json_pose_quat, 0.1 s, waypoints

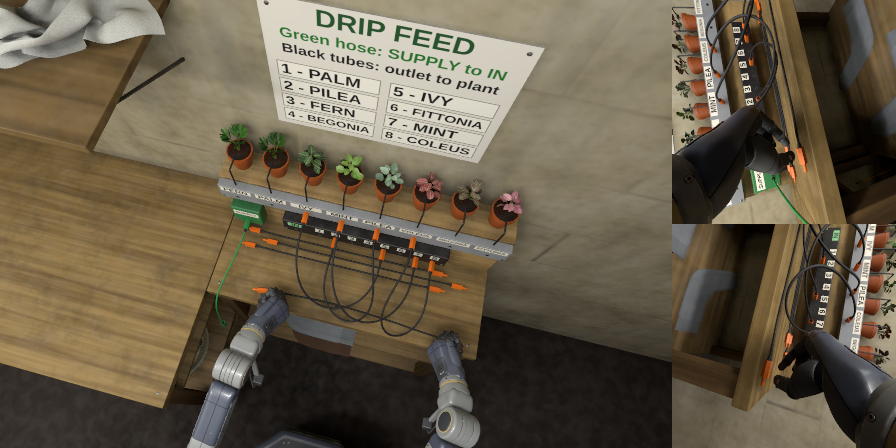R 571 -300 815, 64 -46 -62, 59 80 1, 1, tips 15 35 124, 16 58 126, 6 44 74, -10 40 66, -22 39 59. L 568 182 816, 64 47 -61, -60 80 -2, 2, tips 15 -35 125, 16 -59 125, 6 -44 75, -10 -41 66, -21 -39 60. Base. Camera 345 -47 1985, 36 9 -93, 25 -97 1
{"right": {"position": [0.571, -0.300, 0.815], "rotation": [0.417, 0.283, 0.853, -0.132], "gripper": 0.001, "thumb": [0.015, 0.035, 0.124], "index": [0.016, 0.058, 0.126], "middle": [0.006, 0.044, 0.074], "ring": [-0.010, 0.040, 0.066], "little": [-0.022, 0.039, 0.059]}, "left": {"position": [0.568, 0.182, 0.816], "rotation": [0.422, -0.288, 0.850, 0.132], "gripper": 0.002, "thumb": [0.015, -0.035, 0.125], "index": [0.016, -0.059, 0.125], "middle": [0.006, -0.044, 0.075], "ring": [-0.010, -0.041, 0.066], "little": [-0.021, -0.039, 0.060]}, "base": [0.000, 0.000, 0.000]}

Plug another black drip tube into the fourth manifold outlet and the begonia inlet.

{"right": {"position": [0.570, -0.302, 0.815], "rotation": [0.408, 0.354, 0.826, -0.164], "gripper": 0.011, "thumb": [0.015, 0.028, 0.124], "index": [0.015, 0.065, 0.126], "middle": [0.006, 0.044, 0.075], "little": [-0.021, 0.039, 0.059]}, "left": {"position": [0.566, 0.188, 0.816], "rotation": [0.409, -0.357, 0.823, 0.166], "gripper": 0.011, "thumb": [0.015, -0.028, 0.125], "index": [0.015, -0.066, 0.125], "ring": [-0.010, -0.040, 0.065], "little": [-0.021, -0.039, 0.058]}, "base": [-0.001, 0.000, 0.000]}
